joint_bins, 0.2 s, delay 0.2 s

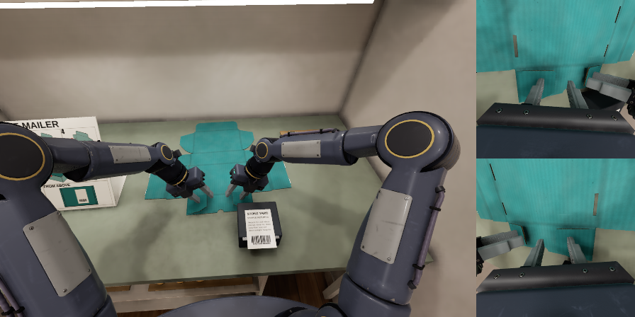R joints 6 42 25 100 -14 41 22, 470 -24 896, -1 46 -89, 3 -89 -46, 43. L joints -2 35 4 103 8 41 1, 467 82 897, 2 -46 -89, 3 -89 46, 43. Torso joints 490. Base. Head -4 46. Camera 54 -5 1504, 69 -5 -72, -7 -100 0

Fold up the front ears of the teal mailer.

114 113 121 120 124 152 140 109 109 114 115 120 112 150 150 109 128 128 128 128 128 128
